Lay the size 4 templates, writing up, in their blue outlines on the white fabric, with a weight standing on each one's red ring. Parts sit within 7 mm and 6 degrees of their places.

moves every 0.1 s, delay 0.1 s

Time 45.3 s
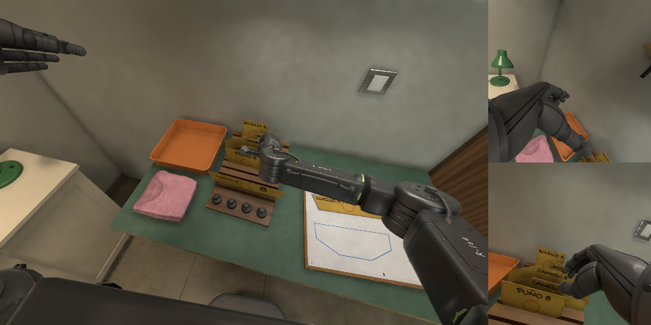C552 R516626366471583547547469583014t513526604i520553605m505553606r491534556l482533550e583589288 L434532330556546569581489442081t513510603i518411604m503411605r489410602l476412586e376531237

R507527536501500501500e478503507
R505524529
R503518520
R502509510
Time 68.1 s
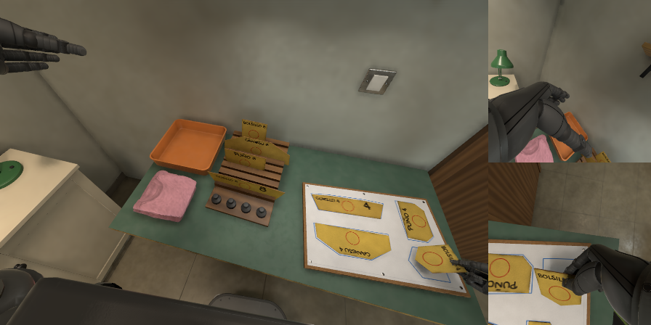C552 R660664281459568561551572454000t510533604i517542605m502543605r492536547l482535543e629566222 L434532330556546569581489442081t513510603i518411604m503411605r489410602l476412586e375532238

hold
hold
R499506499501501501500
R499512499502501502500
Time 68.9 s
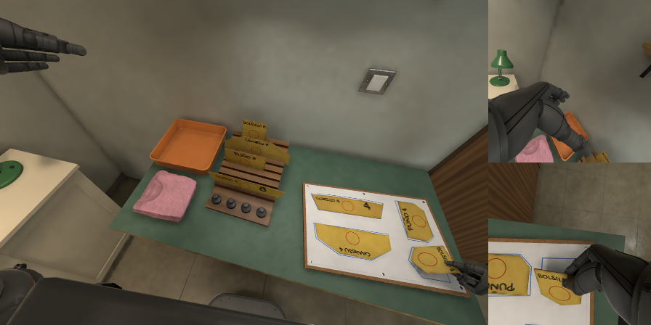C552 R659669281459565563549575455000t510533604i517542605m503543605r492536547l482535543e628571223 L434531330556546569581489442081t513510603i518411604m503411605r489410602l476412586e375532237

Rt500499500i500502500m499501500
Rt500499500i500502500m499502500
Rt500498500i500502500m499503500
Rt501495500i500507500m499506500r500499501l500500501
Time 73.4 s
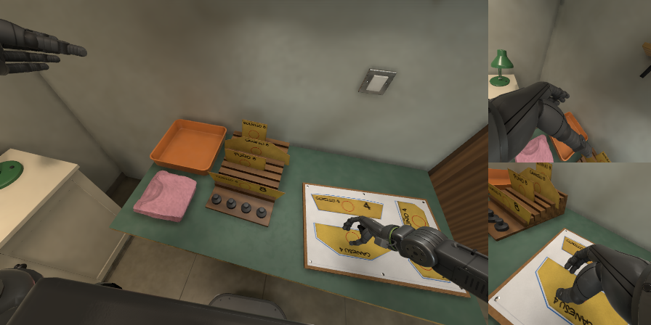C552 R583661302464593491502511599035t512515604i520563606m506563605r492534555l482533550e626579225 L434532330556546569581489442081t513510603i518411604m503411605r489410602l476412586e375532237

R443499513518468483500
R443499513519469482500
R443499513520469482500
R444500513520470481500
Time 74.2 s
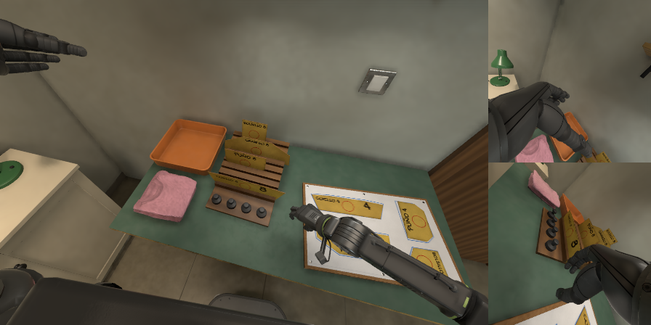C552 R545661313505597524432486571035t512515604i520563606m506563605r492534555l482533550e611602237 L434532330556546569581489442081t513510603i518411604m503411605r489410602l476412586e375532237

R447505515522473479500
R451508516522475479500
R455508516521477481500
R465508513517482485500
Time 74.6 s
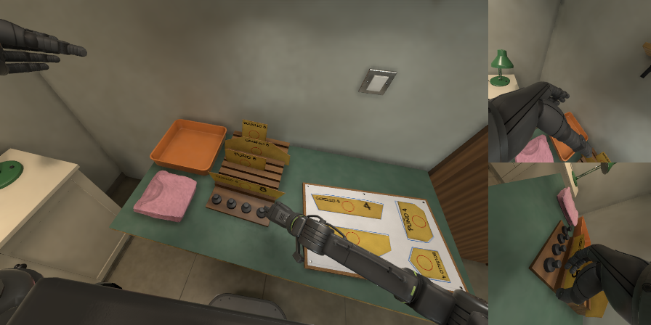C552 R527662320515584552409491542035t512515604i520563606m506563605r492534555l482533550e600611245 L434532330556546569581489442081t513510603i518411604m503411605r489410602l476412586e376532237

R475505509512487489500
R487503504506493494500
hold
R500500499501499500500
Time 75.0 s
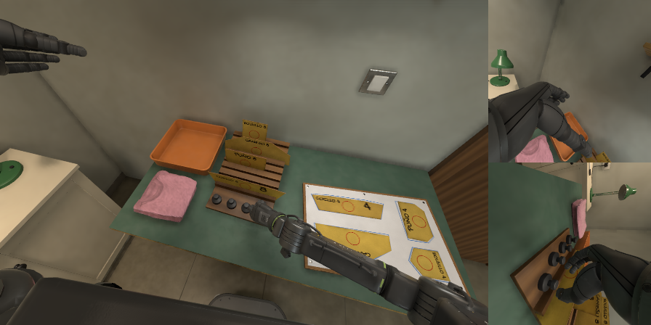C552 R517664325517572567403501524035t512515604i520563606m506563605r492534555l482533550e593614251 L434532330556546569581489442081t513510603i518411604m503411605r489410602l476412586e376532237

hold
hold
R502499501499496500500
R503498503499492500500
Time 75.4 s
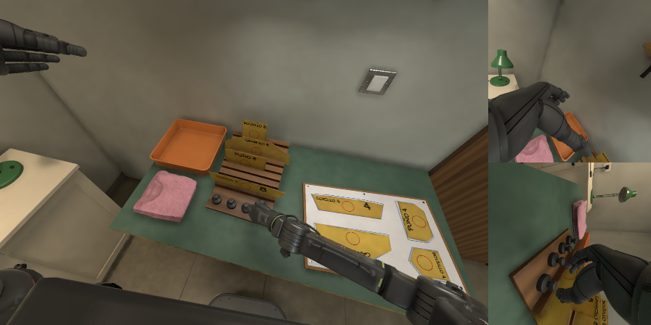C552 R517665325517571568403501523035t512515604i520563606m506563605r492534555l482533550e592614251 L434532330556546569581489442081t513510603i518411604m503411605r489410602l476412586e376532237

R505496508499485500500
R507496511499480500500
R509497514500476501500
R509498515500475501500
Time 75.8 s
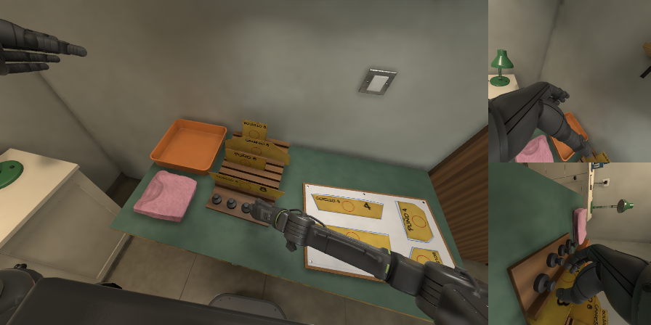C552 R517664327507572569400501508035t512515604i520563606m506563605r492534555l482533550e597608258 L434532330556546569581489442081t513510603i518411604m503411605r489410602l476412586e376532237

R508499513500479502500
R507499510500485501500
R505500505
hold
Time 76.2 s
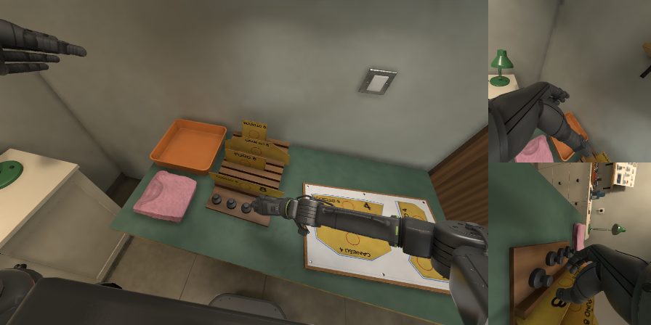C552 R519664332488571569402500483035t512515604i520563606m506563605r492534555l482533550e601593272 L434532330556546569581489442081t513510603i518411604m503411605r489410602l476412586e376532237

R501499499499499500500
hold
hold
hold
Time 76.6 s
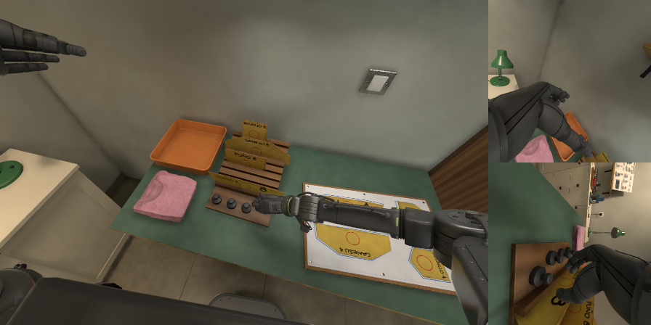C552 R519664333486572568402500480035t512515604i520563606m506563605r492534555l482533550e600590275 L434532330556546569581489442081t513510603i518411604m503411605r489410602l476412586e376532237

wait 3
R501500498
hold
hold
R501499499
hold
hold
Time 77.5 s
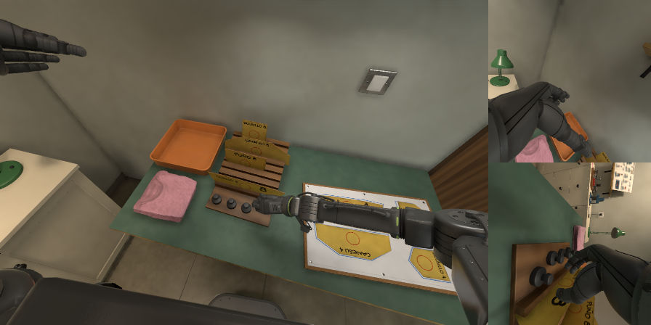C552 R520664332486572568402500480035t512515604i520563606m506563605r492534555l482533550e600590275 L434532330556546569581489442081t513510603i518411604m503411605r489410602l476412586e376532237

R500507502
R499516505
R498523508
R498524508501500500500t500503500i500497500m500497500
R498521507t500505500i500494500m500495500
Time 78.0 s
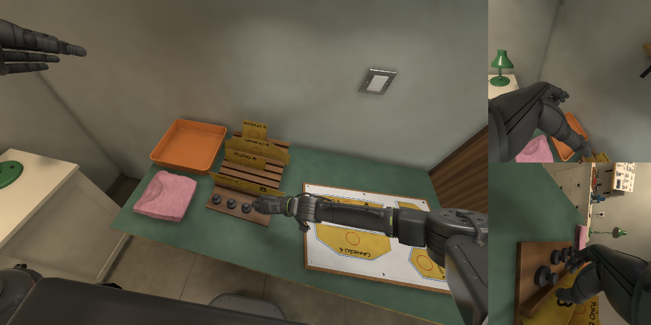C552 R519668334486572568402500480035t512515604i520563606m506563605r492534555l482533550e597592276 L434532330556546569581489442081t513510603i518411604m503411605r489410602l476412586e376532237

R499515504t500505500m500495500
R500508502t500505500i500494500m500495500
Rt500504500i500494500m500495500
Rt500504500i500494500m500495500
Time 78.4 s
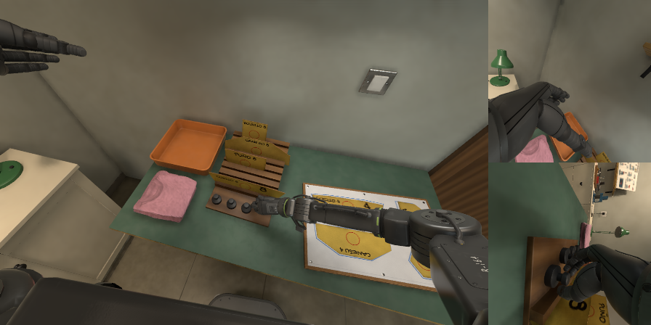C552 R519674336486571569402500480025t512520604i520557606m506558605r492534555l482533550e593595277 L434532330556546569581489442081t513510603i518411604m503411605r489410602l476412586e376532237

Rt500504500i500494500m500495500
Rt500504500i500494500m500495500
Rt500503499i499497499m500498499
Rt501510497i499496498m499496498r500500498l500500499
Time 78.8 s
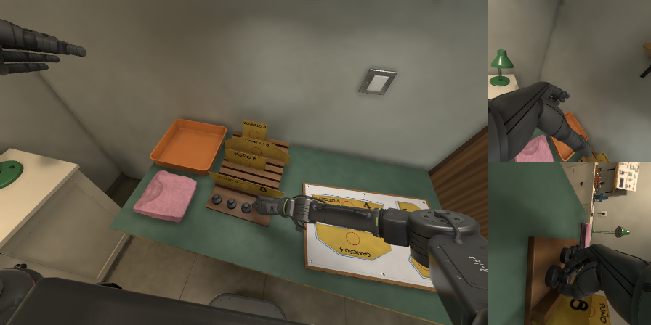C552 R519674336486571569402500480016t512523605i520551606m506553606r492534555l482533550e593595277 L434532330556546569581489442081t513510603i518411604m503411605r489410602l476412586e376532237

Rt502517494i499494497m499493496l501500498
Rt502518494i499492497r500500497
Rt502518494i498491497m500491496l501500498
R500495498t502517495i498491497r500500498l500500498
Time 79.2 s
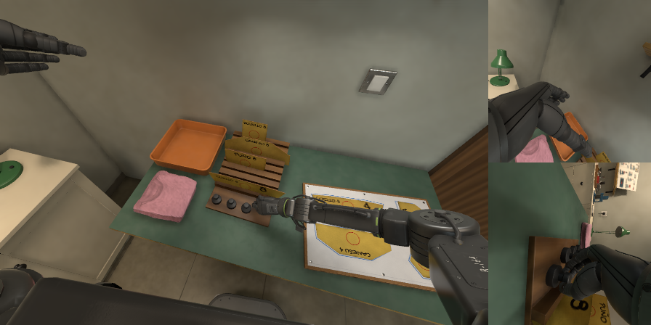C552 R519674336486571569402500480014t513525604i520551605m505553605r492534553l483533548e593595277 L434532330556546569581489442081t513510603i518411604m503411605r489410602l476412586e376532237

R501489498r500500498l500500498
R502478499r500500498l500500498
R505467498
R514457498t501517494r500500498l500501498
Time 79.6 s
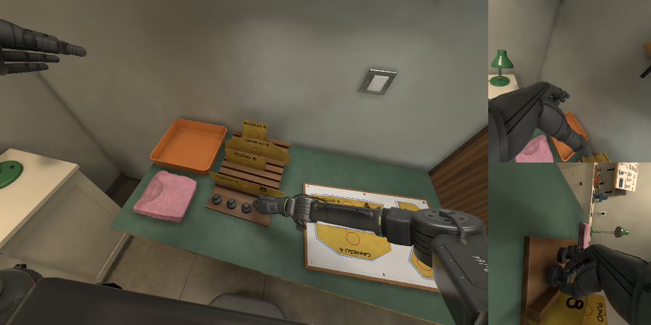C552 R519671336486571569402500480014t513525604i520551605m505553605r492534551l482533546e595593277 L434532330556546569581489442081t513510603i518411604m503411605r489410602l476412586e376532237

R526453496500501500500
R541455495499504499500
R554460493498507499500t500517494r500501498l500501499
R564470492497512498500
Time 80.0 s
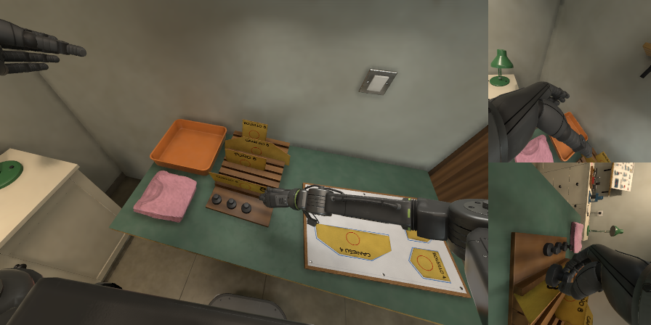C552 R526656335487571569402501481014t513525604i520551605m505553605r492534549l482534544e605582276 L434532330556546569580489442081t513510603i518411604m503411605r489410602l476412586e376532236

R570479492496516498500
R573487491496519497500
R574491492496520497500r499501499l500501499
R575495491497520497500
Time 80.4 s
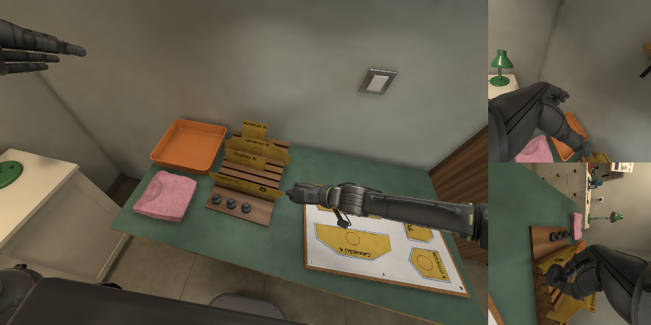C552 R549648333500574567400503498014t513525604i520551605m505553605r492535548l482535543e618572265 L434532330556546569580489442081t513510603i518411604m503411605r489410602l476412586e375532237

R575497492498520498500
R575500491498520498500
R574502492499520498500
R574503492499520498500
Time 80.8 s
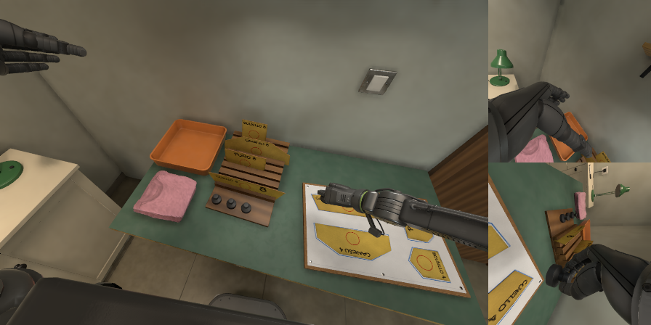C552 R576647330518576562402505521014t513525604i520551605m505553605r491535547l482536543e625567250 L434532330556546569580489442081t513510603i518411604m503411605r489410602l476412586e375532237

R574505492500521498500
R574506492500521498500
R574508492501521499500
R574509492501520499500
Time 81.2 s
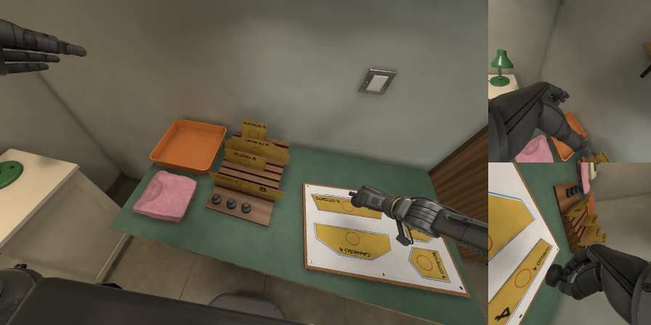C552 R602649327534576555411507545014t513525604i520551605m505553605r491535547l482536543e628566239 L434532330556546569580489442081t513510603i518411604m503411605r489410602l476412586e375532237

R574511492502520499500
R573512492503520499500
R573515492503520499500
R571519492504521499500
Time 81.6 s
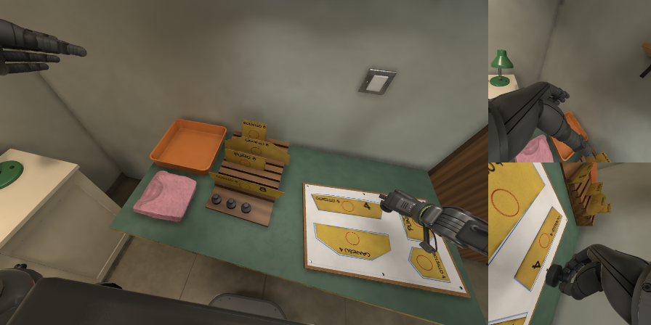C552 R628653324546575547424507565014t513525604i520551605m505553605r491535547l482536543e628569234 L434532330556546569580489442081t513510603i518411604m503411605r489410602l476412586e375532237

R569523493504521499500
R564529494505520500500
R558532495505519500500
R543530495505515500500
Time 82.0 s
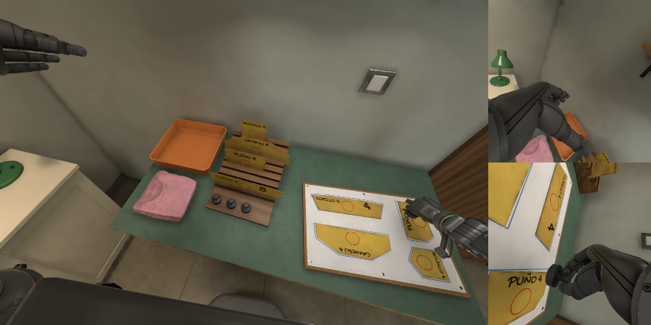C552 R653661322557573538442504581014t513525604i520551605m505553605r491535547l482536543e625578234 L434532330556546569581489442081t513510603i518411604m503411605r489410602l476412586e375532237

R529523496503511499500
R514513497502506499500
R505506499
hold
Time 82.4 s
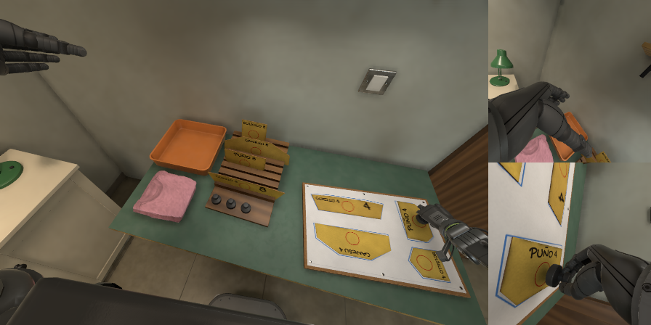C552 R665670320562572532454500589014t513525604i520551605m505553605r491535547l482536543e620588239 L434532330556546569581489442081t513510603i518411604m503411605r489410602l476412586e375532237

hold
hold
hold
hold
hold
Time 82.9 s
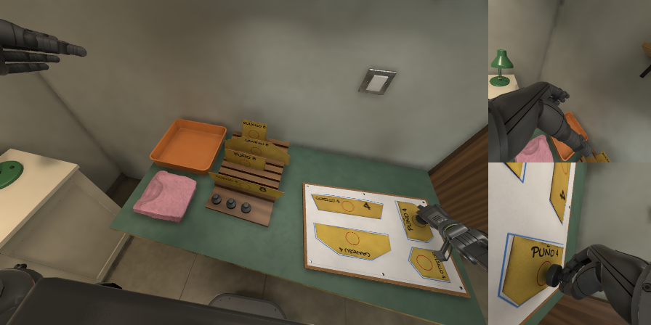C552 R666670320562572532455500589014t513525604i520550605m505553605r491535547l482536543e619589239 L434532330556546569581489442081t513510603i518411604m503411605r489410602l476412586e375532237

R498498500
hold
hold
hold
R499503498
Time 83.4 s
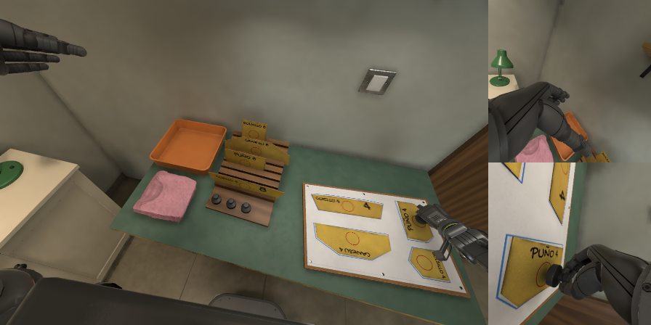C552 R666670320562572532455500589014t513525604i520550605m505553605r491535547l482536543e619589239 L434532330556546569581489442081t513510603i518411604m503411605r489410602l476412586e375532237

R499507498
R499509498
R499508499t500513496i499494498m500494498r500501500
Rt500504499i500498499m500498499r500501500
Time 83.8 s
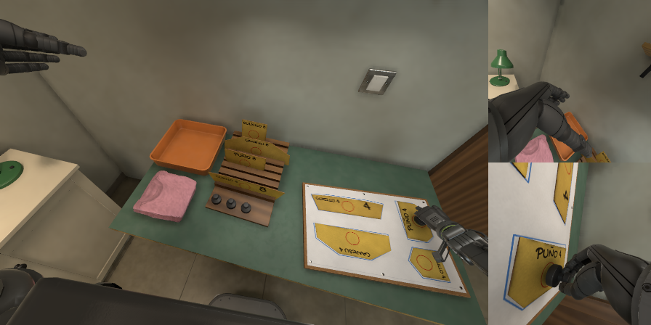C552 R666673320562572532455500589014t513525604i520551605m505553605r491535547l482536543e618591240 L434532330556546569581489442081t513510603i518411604m503411605r489410602l476412586e375532237

R499502499t500499500i500501500m500501500r500499500
Rt500499500i500501500m500501500r500499500
Rt500498500i500502500m500502500
Rt500498500i500502500m500502500
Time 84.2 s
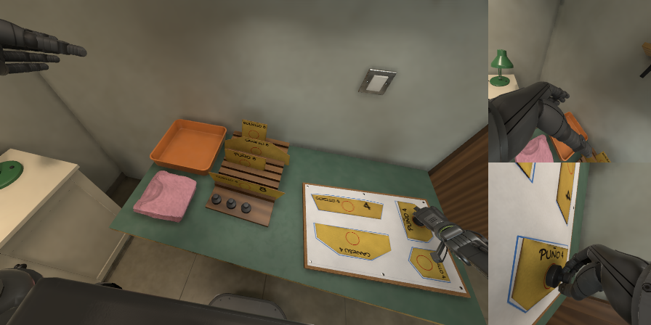C552 R665674320562572532455500589017t512524604i520552605m506555605r491535547l482536543e617592241 L434532330556546569581489442081t513510603i518411604m503411605r489410602l476412586e375532237

Rt500495500i500507500m500505500r500500501l500499501
Rt500494500i499510500m500507500r500499503l501497502
Ri499507500m500505500r500499506l501497504
Rl501499504
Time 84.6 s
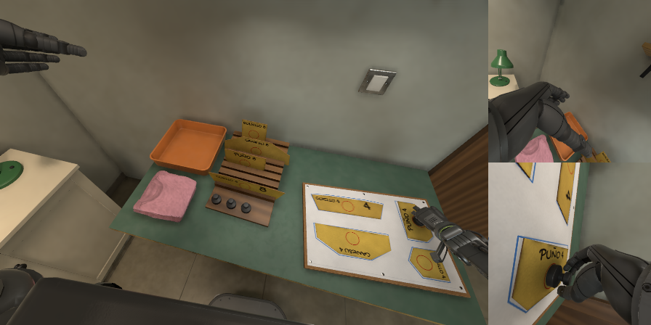C552 R665674320562572532455500589029t512519604i520560605m506561605r491534549l482534544e617592242 L434532330556546569581489442081t513510603i518411604m503411605r489410602l476412586e375532237

Rl500500503
Rr500500502l500500502
Rr500500502
Rl500500501
Rr500500502l500500501
Rl500500502
R499498499
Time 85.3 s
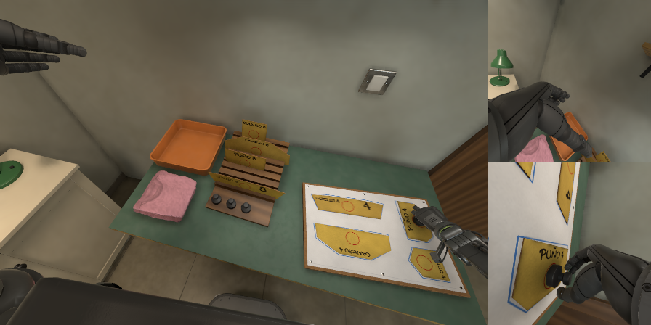C552 R665674320562572532455500589032t512517604i520562605m506562605r492534555l482533549e617592242 L434532330556546569581489442081t513510603i518411604m503411605r489410602l476412586e375532237

R499494499
R496489498
R489482497500499500500
R478476496499497500500t501498500i500502500m500502500
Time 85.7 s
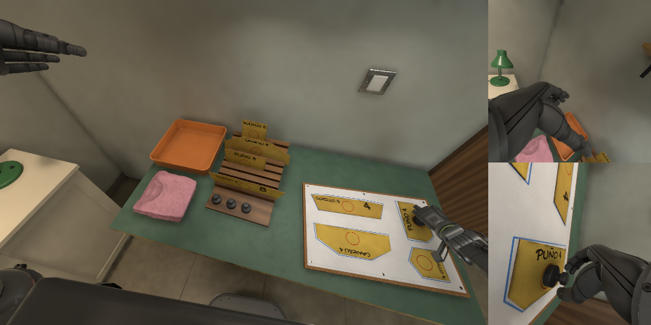C552 R665672320562572532455500589032t512517604i520562605m506562605r492534556l482533550e618591240 L434532330556546569581489442081t513510603i518411604m503411605r489410602l476412586e375532237

R463475497497492500500
R448477499496488500500
R436483500496485500500
R429487500496483500500
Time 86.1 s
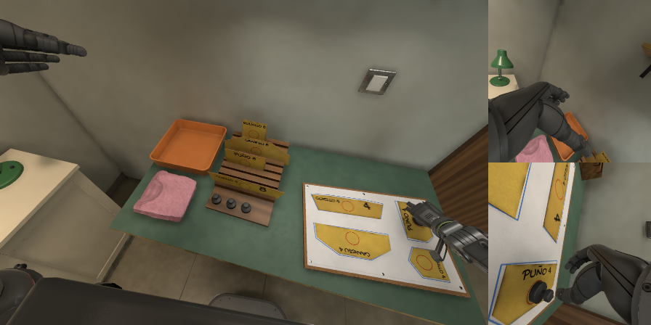C552 R652664320559572535447503585036t513515604i520564605m506564605r492534556l482533550e623585231 L434532330556546569581489442081t513510603i518411604m503411605r489410602l476412586e375532237

R426491500496482500500
R425493500496482501500
R425495501496483501500
R425496501497482501500
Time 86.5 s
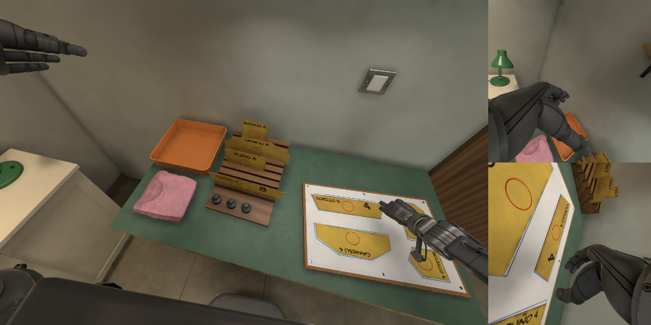C552 R626661321552574543431507572036t513515604i520564605m506564605r492534556l482533550e624582226 L434532330556546569581489442081t513510603i518411604m503411605r489410602l476412586e375532237

R425497501497482501500
R425497500498482501500
R426497501498482501500
R426498501499482502500
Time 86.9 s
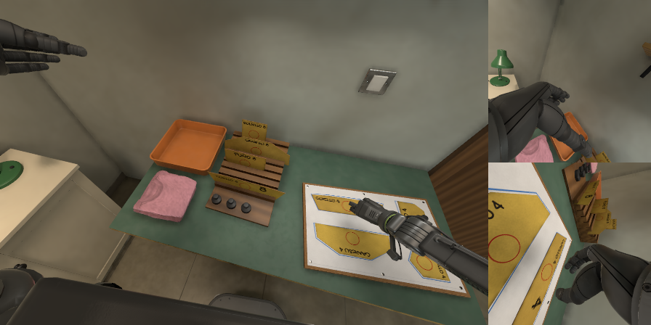C552 R600660322542576550417509556036t513515604i520564605m506564605r492534556l482533550e624583229 L434532330556546569581489442081t513510603i518411604m503411605r489410602l476412586e375532237

R426498502499482502500
R425498502499482502500
R426498502500482501500
R427499502500482502500e483523524
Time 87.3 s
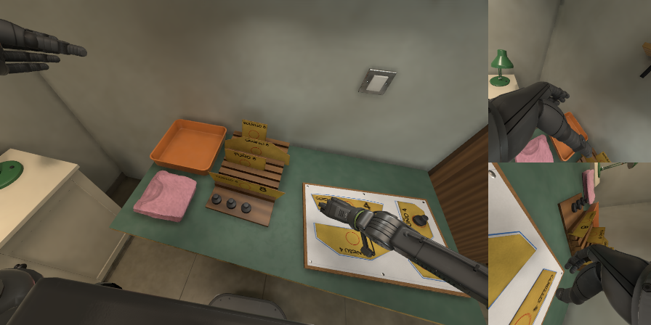C552 R574659323529577556407508537036t513515604i520564605m506564605r492534556l482533550e621589235 L434532330556546569581489442081t513510603i518411604m503411605r489410602l476412586e375532237

R427500502501482502500e480523526
R427500503501482503500e477522529
R427500503502482503500e475520533
R427501504502482503500e472519535
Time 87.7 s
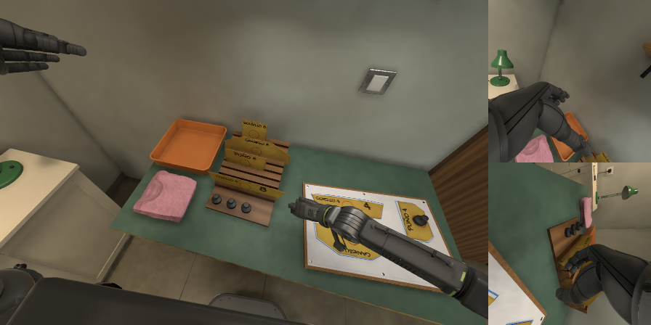C552 R548659325515577562402506516036t513515604i520564605m506564605r492534556l482533550e614597244 L434532330556546569581489442081t513510603i518411604m503411605r489410602l476412586e375532237

R428503505502483503500
R429504507502483503500
R432506508503483503500
R437508509503484503500
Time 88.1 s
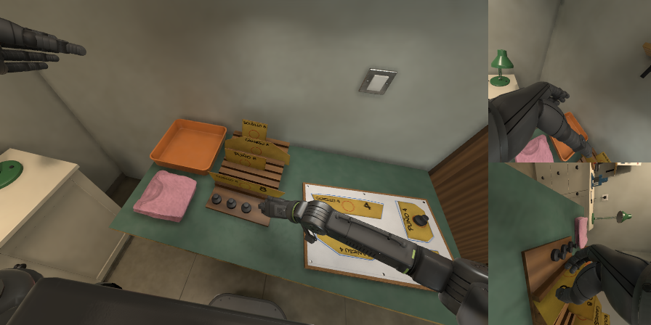C552 R523660327499575566400503496036t513515604i520564605m506564605r492534556l482533550e604603256 L434532330556546569581489442081t513510603i518411604m503411605r489410602l476412586e376532237

R450507508503487503500
R465505506502491502500
R481502503
R492501501500498501500
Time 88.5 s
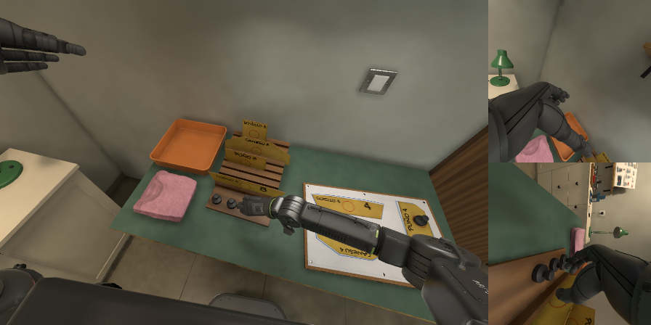C552 R506663330488573567402501481036t513515604i520564605m506564605r492534556l482533550e593604268 L434532330556546569581489442081t513510603i518411604m503411605r489410602l476412586e376532237

R499500499
hold
hold
hold
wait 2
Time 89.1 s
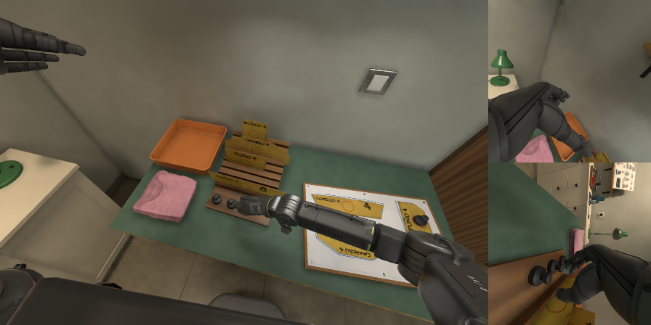C552 R504663331487573567402500480036t513515604i520564605m506564605r492534556l482533550e591604270 L434532330556546569581489442081t513510603i518411604m503411605r489410602l476412586e376532237

R502500498
hold
hold
hold
R500507501
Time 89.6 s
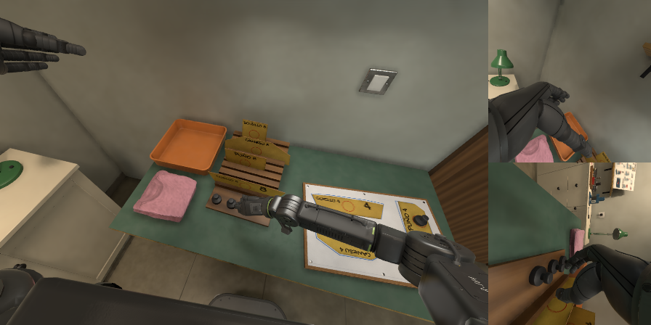C552 R505663330487573567402500480036t513515604i520564605m506564605r492534556l482533550e591604270 L434532330556546569581489442081t513510603i518411604m503411605r489410602l476412586e376532237

R500515503
R499523505
R499525506500499500500t500503500i500497500m500497500
R500521505t500505500i500495500m500495500
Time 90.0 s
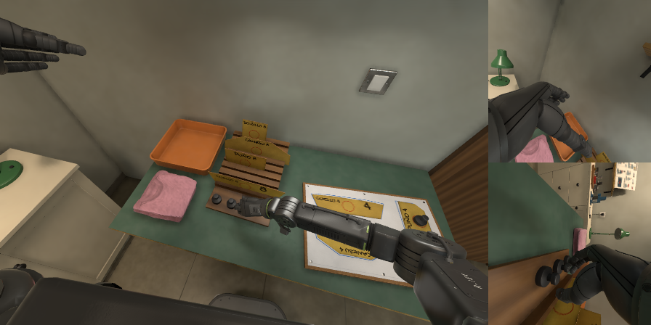C552 R504669332486573567402500480036t513515604i520564605m506564605r492534556l482533550e589605271 L434532330556546569581489442081t513510603i518411604m503411605r489410602l476412586e376532237

R501514504i500495500m500495500
R501507502t500504500i500495500m500495500
Rt500504500i500495500m500495500
Ri500495500m500495500
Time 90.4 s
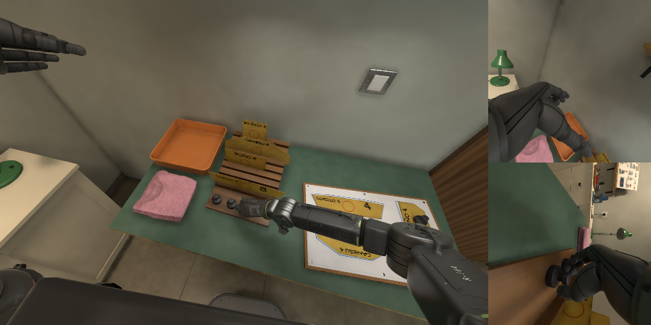C552 R504674334486573567402500479025t513520604i520557605m506558605r492534556l482533550e586604274 L434532330556546569581489442081t513510603i518411604m503411605r489410602l476412586e376532237

Rt500504500i500495500m500495500
Rt499504500i500494500m500499500
Rt499504500i500494500m500501500
Rt500504499i500498499m500497499
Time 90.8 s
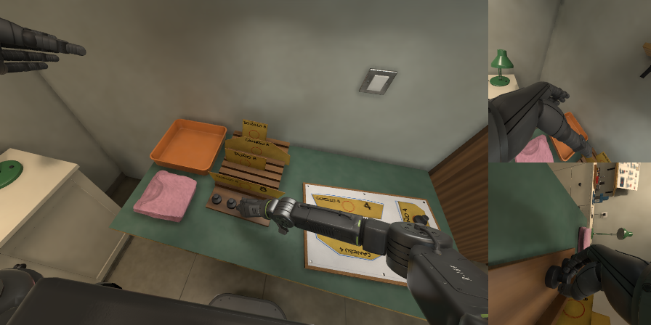C552 R504674334486573566402500479017t513523605i520552606m506554606r492534556l482533550e586604275 L434532330556546569581489442081t513510603i518411604m503411605r489410602l476412586e376532237

Rt501510497i499496498m499492497r500500498l501500498
Rt502512496i499495497
Rr500500497
R500495498t501512497i499494499m500493498l501500498
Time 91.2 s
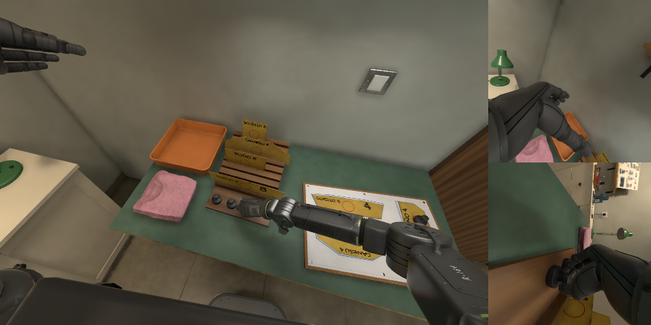C552 R504674334486573566402500479014t513525604i520551605m505553605r492534554l482533549e586604274 L434532330556546569581489442081t513510603i518411604m503411605r489410602l476412586e376532237

R500489498i499494499r500500498
R501479498i499493498r500500498l501500498
R504468499t500513496m500493497r500500498l500500498
R510457499501501500500r500500498l500500498
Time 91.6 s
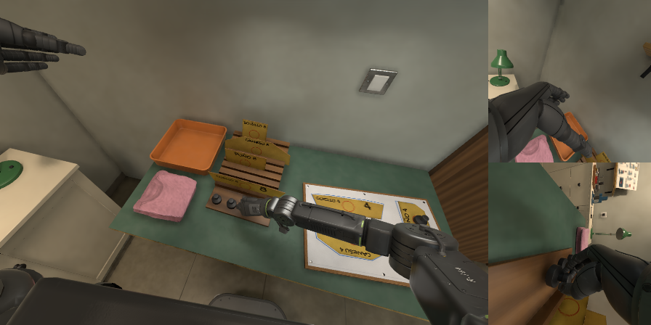C552 R504670333486573566402500479014t513525604i520550605m505553606r492534552l483533546e587603274 L434532330556546569581489442081t513510603i518411604m503411605r489410602l476412586e376532237

R520451500500502500500t501516495m500492497r500500498l500500498
R534452500500505500500t501517494i498492497m500491496r500500498
R547457500499508499500t501518494r500501498l500501499
R559468500499513499500l500501499
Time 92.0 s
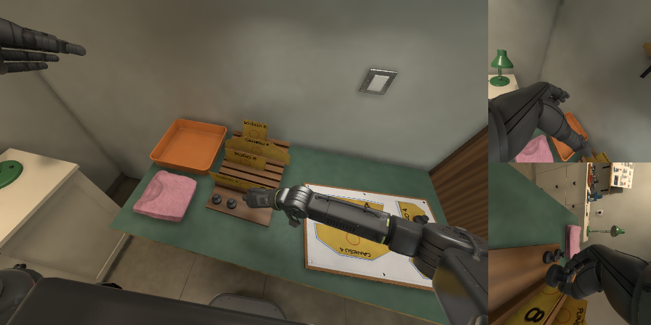C552 R512654333489574567401501483014t514525604i520550605m506552605r492533549l482533544e596599271 L434532330556546569580489442081t513510603i518411604m503411605r489410602l476412586e376532237

R567478501499516498500
R571489501499518499500
R573494502499518499500r500501499l500501499
R573500501499518499500
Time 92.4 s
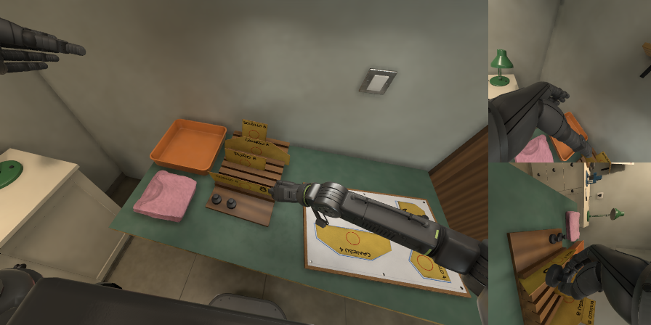C552 R535647334502575566400502501014t514525604i520550605m506552605r492534548l482534543e609592261 L434531330556546569580489442081t513510603i518411604m503411605r489410602l476412586e376532237

R573503502499518499500
R572507502500518499500
R571511501500518499500
R571514501501518499500
